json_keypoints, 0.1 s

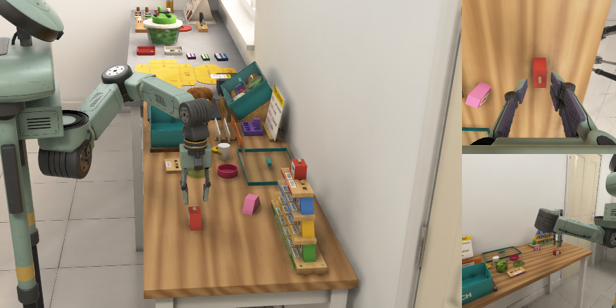R 569 -25 92, 0 -1 -100, -99 12 -1, 43. Base. Camera 218 -1609 926, 25 88 -40, 96 -26 3
{"arm": {"points": [568.5, -24.4, 211.8, 600.3, -28.8, 91.9, 537.7, -21.3, 91.6]}, "base": [0.0, 0.0, 0.000]}

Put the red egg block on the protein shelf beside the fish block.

{"arm": {"points": [567.8, -23.7, 205.8, 599.0, -28.1, 85.8, 536.5, -20.6, 85.8]}, "base": [0.1, 0.1, 0.000]}
